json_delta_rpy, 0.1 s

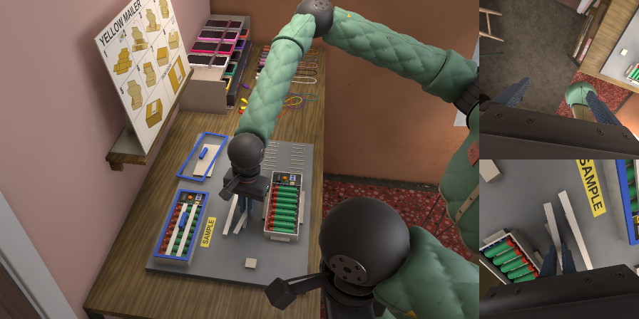R 764 74 45, 0 0 -100, 94 -35 0, 11. L 631 536 325, 0 0 -100, 0 -100 0, 110. Camera 741 786 865, 4 -74 -67, -100 -4 -2

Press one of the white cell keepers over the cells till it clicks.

{"right": {"position": {"x": -2.9, "y": 0.1, "z": 12.2}, "rotation": {"roll": 0.4, "pitch": 0.0, "yaw": 0.0}, "grip": 0.07}}
